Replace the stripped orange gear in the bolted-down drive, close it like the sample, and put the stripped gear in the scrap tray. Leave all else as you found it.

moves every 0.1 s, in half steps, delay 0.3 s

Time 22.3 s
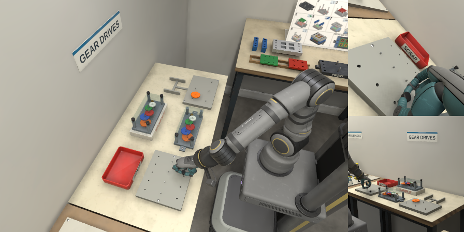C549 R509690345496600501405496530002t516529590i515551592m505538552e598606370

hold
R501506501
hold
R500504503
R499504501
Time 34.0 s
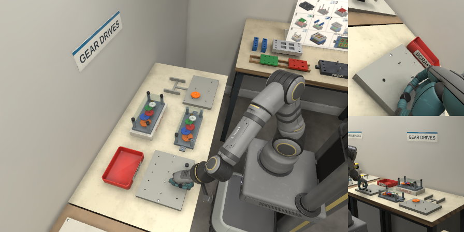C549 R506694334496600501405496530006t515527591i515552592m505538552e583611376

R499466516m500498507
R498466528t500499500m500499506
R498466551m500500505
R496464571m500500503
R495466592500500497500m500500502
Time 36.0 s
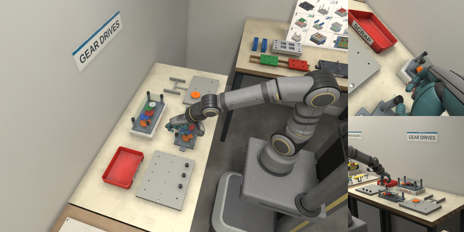C549 R502680384496600501405496529015t514520591i514558591m505536562e602606368

R501508501
hold
R500502503
hold
R499500501
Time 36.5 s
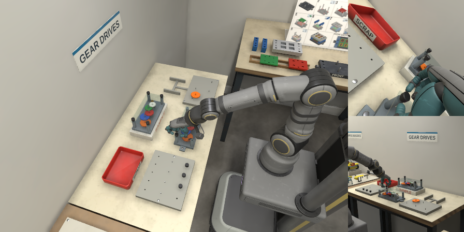C549 R502684384496600501405496529015t514520591i514558591m505536562e601606370

hold
Rt501505500i501495500
hold
Ri501495500
Ri500495500
Rt500502500i500495500
Ri499500500
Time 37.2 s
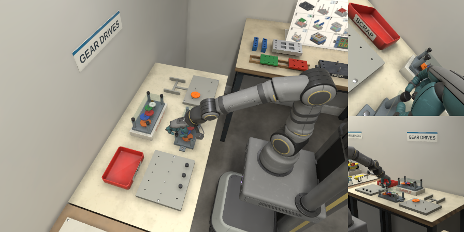C549 R502685384496600501405496530010t514523591i515555592m505536562e601606370

Rt500502500i500501500
Rt500503500
hold
Rt500504500
Rt500505497i501493497m500500499
Rt501512493i502486493m500500497
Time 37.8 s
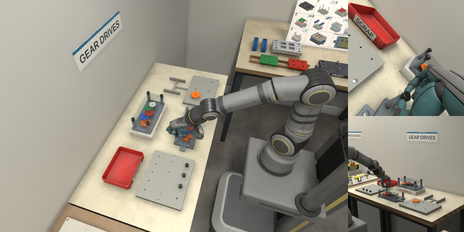C549 R502685384496600501405496529005t515527591i515553592m505536562e601606370

Rt502517488i504482488
Rt502516490i504483489m500500497
R500496503t502516490i504483490m500500497
R500492503
R500486503m500500497
R500478503
R500468503
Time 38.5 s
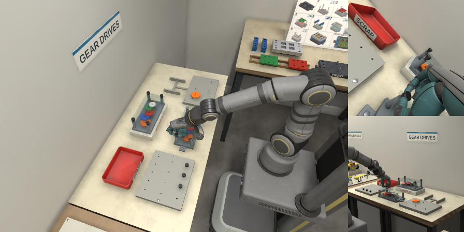C549 R502685384496600501405496529001t515530590i515551591m505537558e601606370

R500458503i504483489m500500498
R498462493t501512493i503487492m500500498
R499468477t500508496i502491495m500500498
R499478455t500506497i501492496m500501498
R498488432
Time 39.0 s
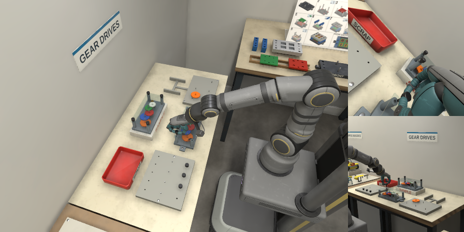C549 R502680385496600501405496530001t515530590i515550592m505537555e602606368

R498498410
R499506391
R499510380
R500516376t501508496i502492495
R500518373t501510495i502490494
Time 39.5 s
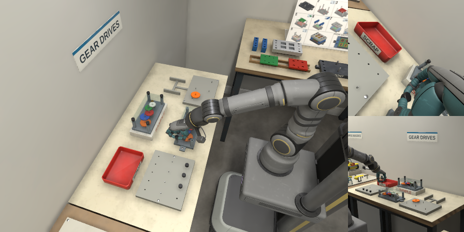C549 R502676373496600501405496529003t515529590i515550592m505538552e604606365

R500520373t502512494i503488493e436506561
R499520374t502514493i503487492
R497524376t502515492i502485491
R496528386t503516491i499484490
R498536401i503484490
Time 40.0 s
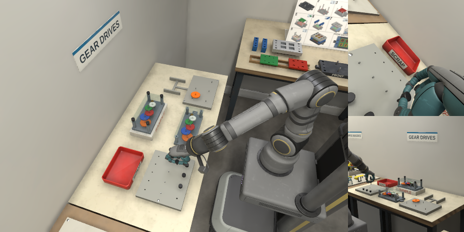C549 R503680348497600502404497529002t515530589i519550591m505538552e599606368

R498538424
R500538445
R499532466
R500520483t503513494i503488493
Rt502508496i502492495m500501499
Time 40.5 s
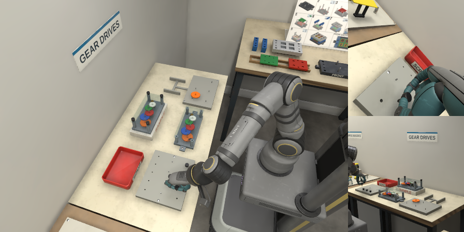C549 R502686327497600502405496530001t514530589i515550591m505538552e581611375

Rt502506497i502493496
hold
Rt501507497i501493496m500500501
hold
R501502501
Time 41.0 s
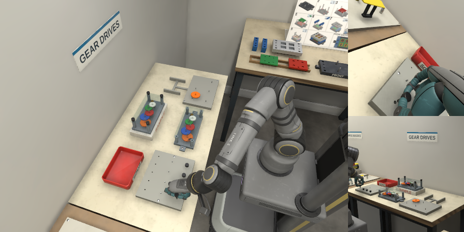C549 R502690324496600501405496529003t515529590i516550591m505538552e576613374

R500506500
R500508500
R500508500
hold
R501504501
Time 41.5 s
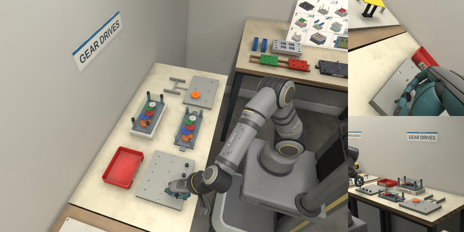C549 R502690324496600501405496529003t516529590i515550591m505538553e576613374

R500504503
R500504503
R500504503
R499504501
R500508500
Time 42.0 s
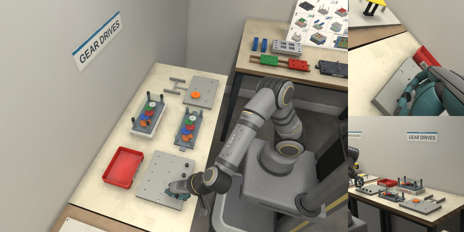C549 R502692324496600501405496529003t516529590i515550591m505538553e576614374

R500510500
R501512501
R500512503
hold
hold
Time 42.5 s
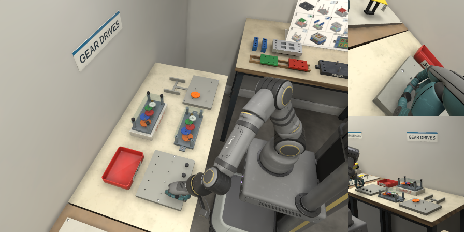C549 R502693323496600501405496530003t516529590i515550591m505538553e575614373

hold
hold
Rt500504499i500496499
R500496503t500501500i500499500
Rt500499500i500501500
R501494501t500498499i500501499
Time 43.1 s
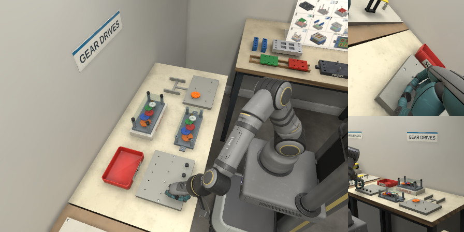C549 R502695324496600501405496529003t516529590i515550591m505538553e574615373

R500490500t500498499i500502499
R500484500t500497500i500503500
R499474501t499493501i499507500m500499504
R500468503t499494501m500500505e511494505
R500466503i499504500m500500505e511494505
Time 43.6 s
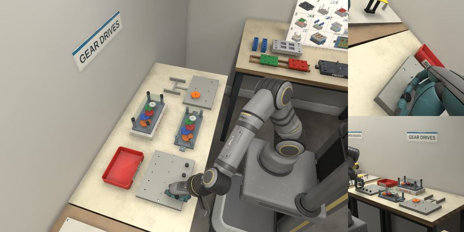C549 R502694324496600501405496530007t515526590i515553591m505538553e575614373

R500470503m500500505
R499478501m500499504
R500488500m500499504
hold
hold
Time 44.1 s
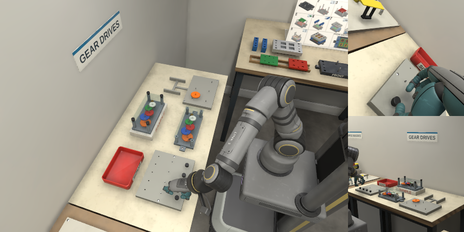C549 R502688324496600501405496530016t515520591i514559591m505538559e577613374

hold
Rt500499501i500501502m500500501
Rt500495507i500507509m499500510
Rt500484513i501518514m499509528
Rt501474512i504526511m499533540
Rt499476507i505520505m501551533
Rt498483500i505511499m501540517
Ri503504499m501527503
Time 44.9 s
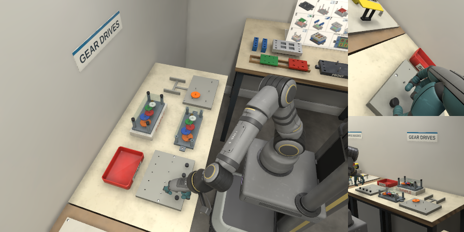C549 R502687323496600501405496529024t514515597i514567600m504536573e577613374

Ri502503499
Rm500506499
hold
hold
hold
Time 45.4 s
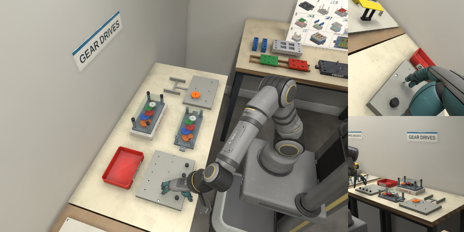C549 R502687323496600501405496529081t513490603i520589604m505587606e577613374

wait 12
R503490517t500509502i500496501m500497500
R505482535t500514502i500491501m500491500
R510472562499500499500t500516501i500489500m500488500
R515470583t500512500m500488500
R519470604t500510500m500488500
R524476617501500496500t500512500i500495499m500488500
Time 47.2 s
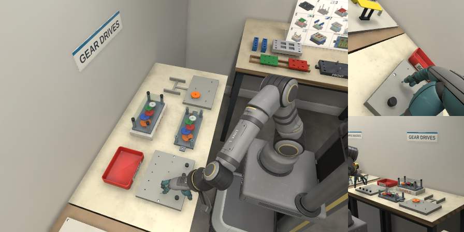C549 R503686325496600501405496530076t513496604i520582606m505586605e579612375

R523478627t500515500i500490500m500488500e625486398
R521478631501502499500i500488500m500488500
R520472635499502501500t500504500i500489500m500489500
R521472637t500503500i500490500m500495500
R523476638499500499500i500495500m500496500
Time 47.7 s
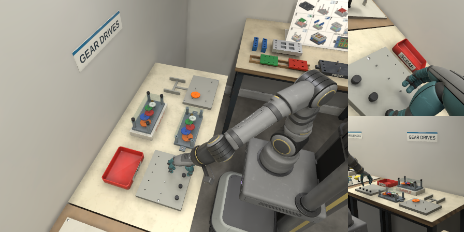C549 R507681345499600501404498529042t513515605i520571606m505568605e601606366

R524482637t500501499i500499499
R526486638t501512497i499495499m500492498
R526488638t500505499i500496499m500498499
R523492630500500497500t501515496i499491498m500494497
R521498617t500494502i501501501m500503501
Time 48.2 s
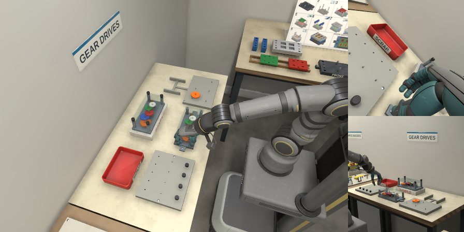C549 R511676371498600500405498530024t513522605i520559605m505557605e612606361

R518504597
R513510576t499490502
R508516549
R503522525
R502524510
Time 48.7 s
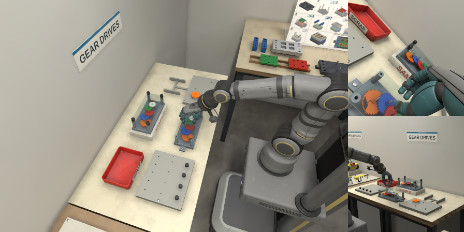C549 R515675396499600500405500530016t513527604i520555605m505555605e612606365

R500524503
R499520501
R499516501
hold
hold
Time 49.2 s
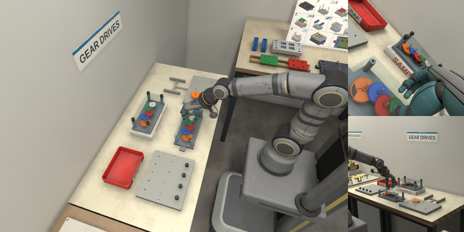C549 R517679402500600500405500530022t513522604i520557606m505556605e610606367

hold
hold
Rt500505500i500494500m500495500
R500500500
Ri500493500m500495500
Rt500504500i500493499m500495500
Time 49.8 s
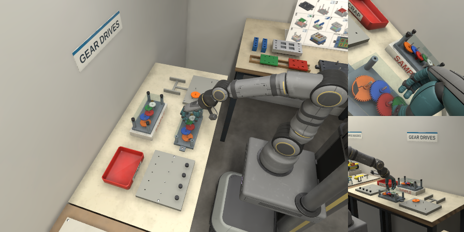C549 R517681402500600500405500530022t513522604i520556606m505556605e609605368

Rt500504500i500493499m500495500
Ri500494500m500495500
Rt500504500i499495500m500495500
Rt500499500i499500500m500495500
Rt500502499i499497499m500499499
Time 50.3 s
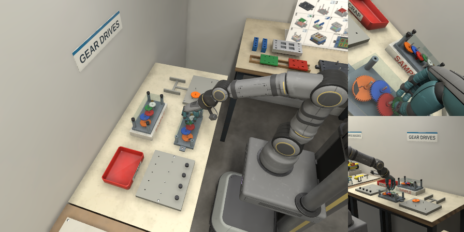C549 R517681402500600500405500530006t513529604i521546605m505548605e609605368

R499502501t501508497i499496498m500498498
Rt501513496i499494498m500497497
Rt501513496
R499498501i498494498m500496498
R500492500
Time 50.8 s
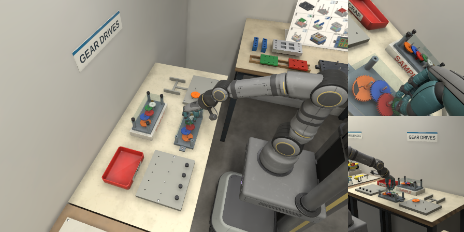C549 R517681402500600500405500530003t513529604i520544605m505545605e609605368

R500484500
R500474500
R503470508
R508470524
R514474544
